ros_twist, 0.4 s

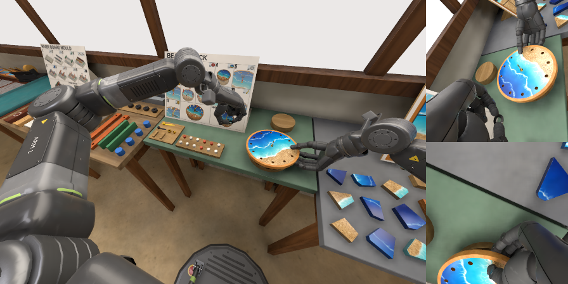R 548 -97 829, 24 90 -37, -9 -36 -93, 6, tips 15 37 123, 23 58 125, 3 58 125, -13 59 121, -28 61 110. L 519 133 919, 0 0 -100, -61 79 0, 4, tips 18 -32 107, 18 -59 109, 6 -44 67, -10 -41 59, -22 -40 54. Base. Camera 159 32 1252, 59 29 -75, 37 -93 -7

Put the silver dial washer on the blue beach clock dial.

right_twist: {linear: {x: 0.001, y: 0.000, z: -0.004}, angular: {x: -0.32, y: 0.07, z: 0.01}}
right_gripper: {position: 0.000}
right_thumb: {thumb_x: -0.003, thumb_y: -0.058, thumb_z: 0.026}
right_index: {index_x: 0.007, index_y: 0.038, index_z: 0.018}
right_middle: {middle_x: -0.003, middle_y: 0.021, middle_z: 0.010}
right_ring: {ring_x: -0.002, ring_y: 0.012, ring_z: 0.005}
right_little: {little_x: -0.002, little_y: 0.010, little_z: 0.002}
left_twist: {linear: {x: 0.000, y: 0.001, z: 0.000}, angular: {x: 0.00, y: 0.00, z: 0.00}}
left_gripper: {position: 0.000}
left_thumb: {thumb_x: 0.000, thumb_y: 0.000, thumb_z: 0.000}
left_index: {index_x: 0.000, index_y: 0.000, index_z: 0.000}
left_middle: {middle_x: 0.000, middle_y: 0.000, middle_z: 0.000}
left_ring: {ring_x: 0.000, ring_y: 0.000, ring_z: 0.000}
left_little: {little_x: 0.000, little_y: 0.000, little_z: 0.000}
cmd_vel: {linear: {x: 0.000, y: 0.000}, angular: {z: 0.000}}
